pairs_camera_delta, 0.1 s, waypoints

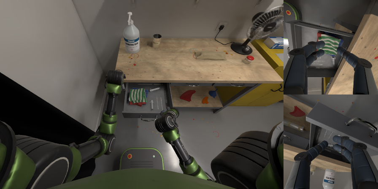R 174 120 757, -1 4 100, -88 48 -3, 11, tips 0 -15 145, 12 13 147, -12 14 146. L -143 -65 798, 2 39 92, -15 -91 39, 29, tips 0 24 145, 12 -22 147, -12 -22 146. Base. Head 0 58. Camera 1639, 0 -53 -85

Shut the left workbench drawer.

R: position x=+24 y=+60 z=+28 rotation rx=+5.0 ry=+0.2 rz=+14.0 grip=-1 thumb thumb_x=+0 thumb_y=+0 thumb_z=+0 index index_x=+0 index_y=+0 index_z=+0 middle middle_x=+0 middle_y=+0 middle_z=+0 | L: position x=-20 y=-2 z=-12 rotation rx=-0.9 ry=-2.6 rz=-1.7 grip=+1 thumb thumb_x=+0 thumb_y=+1 thumb_z=+0 index index_x=+0 index_y=+0 index_z=+0 middle middle_x=+0 middle_y=+0 middle_z=+0 | base forward=+0 left=+0 turn_left=+0.0 | head pan=-0.5 tilt=-0.1
